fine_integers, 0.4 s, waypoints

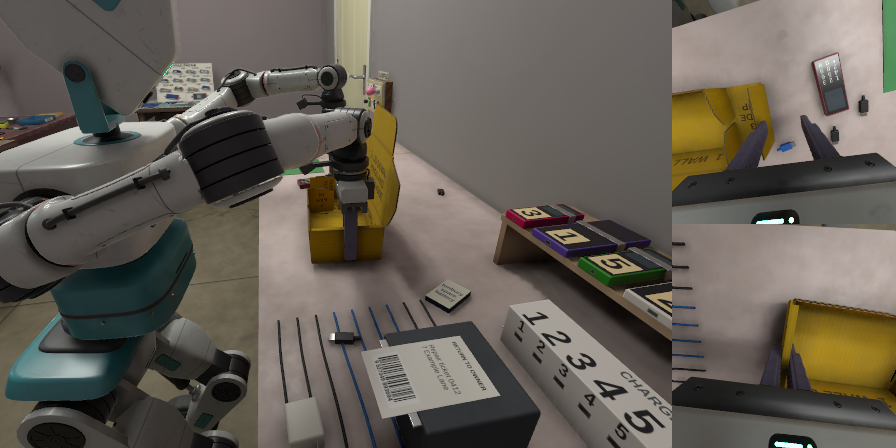R 490 -26 23, 0 0 -100, 1 100 0, 10. L 492 330 77, 0 0 -100, 1 100 0, 62. Camera 405 -637 405, 8 89 -46, 100 -10 -1
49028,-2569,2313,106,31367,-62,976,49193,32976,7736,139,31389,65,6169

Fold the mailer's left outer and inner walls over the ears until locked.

49074,-2510,1417,49,31374,-33,26,49203,29345,9991,157,31409,69,6193
